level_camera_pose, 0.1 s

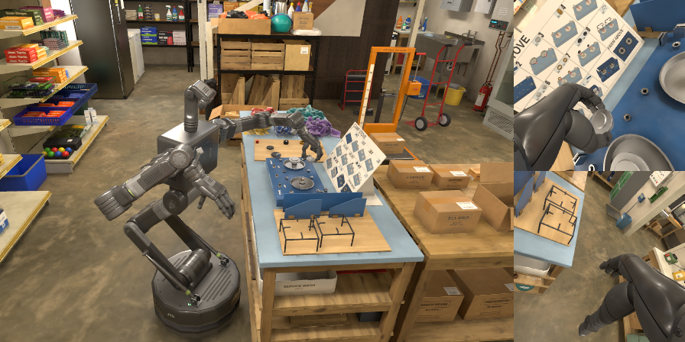R -118 720 1005, 0 100 0, 97 0 -26, 96, tips 15 -12 123, 21 106 124, 4 106 125, -13 107 122, -28 104 102. L 312 847 1658, 0 100 0, -94 0 33, 39, tips 15 -19 124, 23 -73 125, 6 -73 125, -10 -43 56, -22 -42 51. Base. Camera 962, 2 49 87, 100 -3 0
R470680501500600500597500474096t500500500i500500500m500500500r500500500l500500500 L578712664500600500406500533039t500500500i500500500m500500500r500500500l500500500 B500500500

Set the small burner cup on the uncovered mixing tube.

L572711649500600499407500536025t501485497i499507499m500507498r500499500
